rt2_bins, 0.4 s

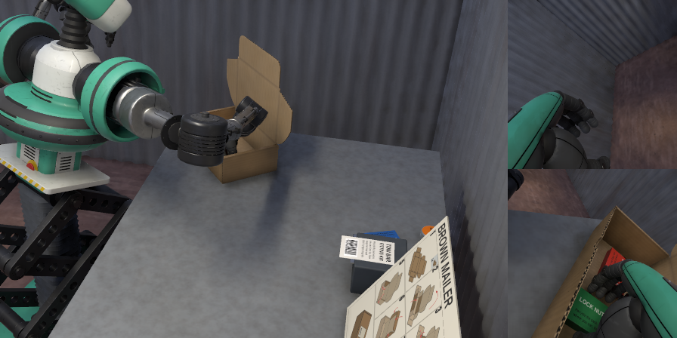R 356 -282 802, 1 0 -100, 34 94 0, 54, tips 15 12 125, 21 81 125, 5 81 125, -12 82 122, -28 84 109. L 432 358 933, 20 9 -97, -85 50 -13, 40, tips 15 -19 125, 21 -75 125, 4 -74 125, -12 -75 121, -28 -77 109. Base. Camera -767 -1324 1727, 65 55 -53, 66 -75 4

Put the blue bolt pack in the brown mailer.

0 128 128 157 128 128 128 112 128 128 128 128 128 128 128 128 128 128 128 128 128 128 128 128 128 128 128 128 128 148 128 128 128 128 128 128 128 128 128 128 128 128 128 128 128 128 128 128
